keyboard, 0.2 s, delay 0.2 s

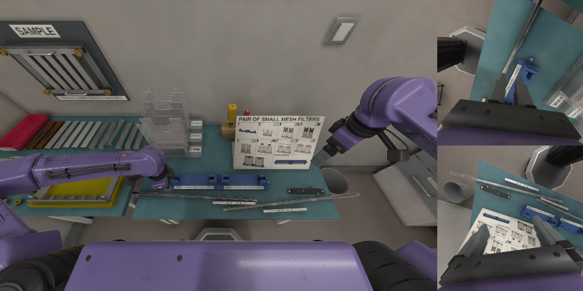R 341 389 238, 0 100 0, -86 0 -50, 94. L -212 595 215, -1 100 0, -22 0 98, 21. Base. Head 0 55. Camera 1450, 0 82 57, 100 0 0

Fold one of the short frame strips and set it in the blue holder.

L> d8 f26 s3 e5
